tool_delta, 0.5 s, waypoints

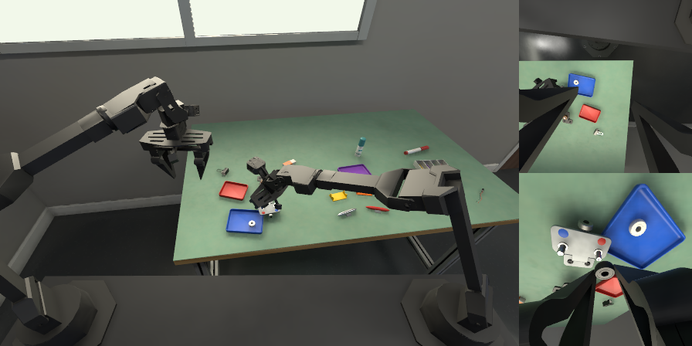R 8 637 541, -31 90 31, -71 0 -71, 23. L -173 397 423, 6 100 -4, -99 7 13, 66. Camera 712, 0 68 73, 100 0 0

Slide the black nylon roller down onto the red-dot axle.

R504495512500500499496 L500500500
